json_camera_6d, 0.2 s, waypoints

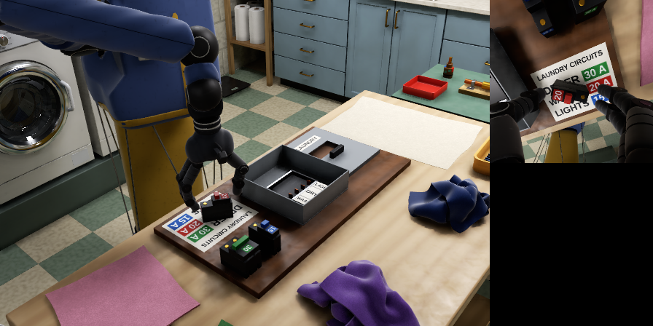R -72 74 1241, 6 85 53, -93 24 -29, 89, tips 0 -57 177, 15 55 178, -15 55 178. Base. Camera 808, -5 -85 -53
{"arm": {"position": [-0.072, 0.074, 1.241], "rotation": [0.372, 0.473, -0.799, -0.927, 0.241, -0.288], "gripper": 0.089, "thumb": [0.000, -0.057, 0.177], "index": [0.015, 0.055, 0.178], "middle": [-0.015, 0.055, 0.178]}, "base": [0.000, 0.000, 0.000]}

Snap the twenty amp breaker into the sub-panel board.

{"arm": {"position": [-0.071, 0.093, 1.251], "rotation": [0.372, 0.468, -0.802, -0.927, 0.242, -0.288], "gripper": 0.090, "thumb": [0.000, -0.057, 0.177], "index": [0.015, 0.055, 0.178], "middle": [-0.015, 0.055, 0.178]}, "base": [0.000, 0.000, 0.001]}
